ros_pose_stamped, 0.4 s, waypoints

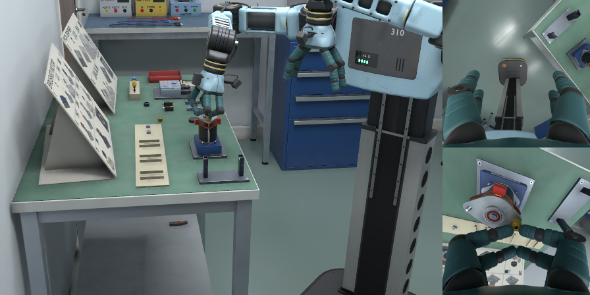R 454 -359 112, 23 -11 -97, 44 90 0, 5, tips 19 -11 107, 19 11 108, -19 7 108, -19 -7 108. L 407 -51 273, 0 0 -100, 0 -100 0, 112, tips 19 66 131, 19 -66 131, -19 -66 131, -19 66 131. Base. Camera 1591 556 657, -74 -55 -40, -60 80 2
right_pose: {position: {x: 0.4543, y: -0.3586, z: 0.1123}, orientation: {x: 0.226, y: 0.966, z: -0.029, w: 0.125}}
right_gripper: {position: 0.0054}
right_thumb: {thumb_x: 0.0186, thumb_y: -0.0106, thumb_z: 0.1073}
right_index: {index_x: 0.0186, index_y: 0.0110, index_z: 0.1075}
right_middle: {middle_x: -0.0186, middle_y: 0.0067, middle_z: 0.1079}
right_ring: {ring_x: -0.0186, ring_y: -0.0066, ring_z: 0.1082}
left_pose: {position: {x: 0.4075, y: -0.0510, z: 0.2729}, orientation: {x: -1.000, y: 0.000, z: 0.001, w: 0.001}}
left_gripper: {position: 0.1117}
left_thumb: {thumb_x: 0.0186, thumb_y: 0.0661, thumb_z: 0.1310}
left_index: {index_x: 0.0186, index_y: -0.0661, index_z: 0.1310}
left_middle: {middle_x: -0.0186, middle_y: -0.0661, middle_z: 0.1310}
left_ring: {ring_x: -0.0186, ring_y: 0.0661, ring_z: 0.1310}
base: {forward: 0.0000, left: 0.0000, turn_left: 0.000}

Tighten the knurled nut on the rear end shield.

right_pose: {position: {x: 0.4557, y: -0.3566, z: 0.1172}, orientation: {x: 0.147, y: 0.980, z: -0.017, w: 0.130}}
right_gripper: {position: 0.0161}
right_thumb: {thumb_x: 0.0186, thumb_y: -0.0166, thumb_z: 0.1082}
right_index: {index_x: 0.0186, index_y: 0.0163, index_z: 0.1083}
right_middle: {middle_x: -0.0186, middle_y: 0.0138, middle_z: 0.1080}
right_ring: {ring_x: -0.0186, ring_y: -0.0138, ring_z: 0.1082}
left_pose: {position: {x: 0.4081, y: -0.0517, z: 0.2727}, orientation: {x: -1.000, y: 0.000, z: 0.001, w: 0.001}}
